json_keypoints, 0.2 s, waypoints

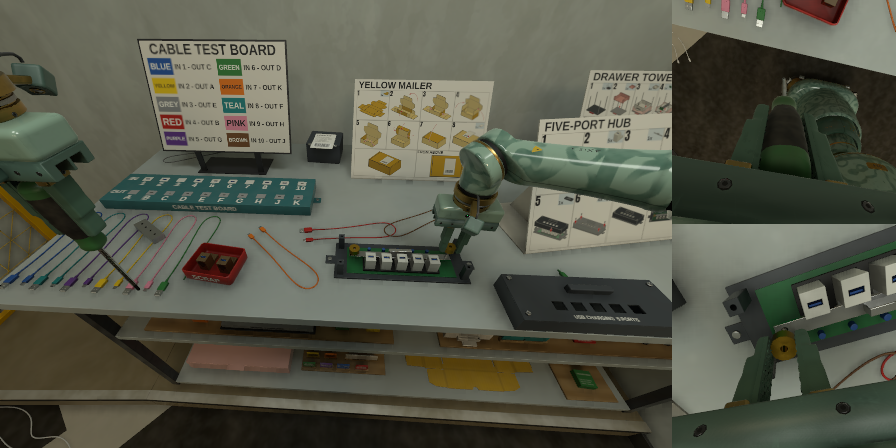R 561 -227 57, 0 -1 -100, 10 99 -1, 21. L 382 322 264, 0 0 -100, -2 -100 0, 29. Base. Camera 175 4 466, 74 4 -68, 5 -100 0
{"right": {"points": [560.4, -226.3, 177.4, 558.7, -247.6, 57.6, 563.0, -206.6, 57.3]}, "left": {"points": [382.4, 321.7, 384.1, 381.9, 297.5, 264.0, 382.9, 346.2, 264.1]}, "base": [0.0, 0.0, 0.000]}

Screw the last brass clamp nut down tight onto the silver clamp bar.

{"right": {"points": [561.0, -227.4, 173.9, 560.3, -237.3, 53.9, 562.4, -217.0, 53.9]}, "left": {"points": [382.1, 321.4, 384.4, 381.8, 302.2, 264.4, 382.5, 341.1, 264.4]}, "base": [0.1, 0.0, 0.000]}
